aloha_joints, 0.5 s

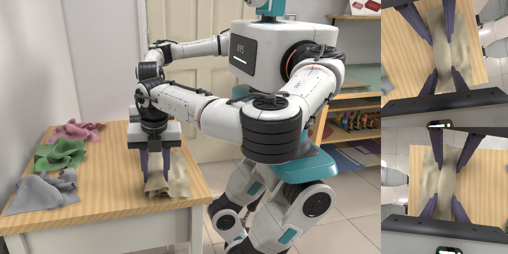R joints 81 16 -88 97 -95 77 -5, 417 45 830, -1 24 -97, 100 -8 -3, 43. L joints 83 46 -89 110 88 -79 -31, 426 144 830, 0 -18 -98, -100 9 -2, 42. Torso joints 303. Base. Camera 470 790 1270, -19 -89 -41, -98 21 0
[1.442, 0.805, -1.552, 1.925, 1.537, -1.373, -0.546, 0.33, 1.420, 0.286, -1.540, 1.691, -1.666, 1.340, -0.095, 0.34, 0.303, 0.000, 0.000, 0.000]

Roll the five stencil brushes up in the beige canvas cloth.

[1.449, 0.803, -1.545, 1.920, 1.549, -1.383, -0.549, 0.31, 1.428, 0.284, -1.533, 1.682, -1.656, 1.347, -0.101, 0.31, 0.303, 0.000, 0.000, 0.000]
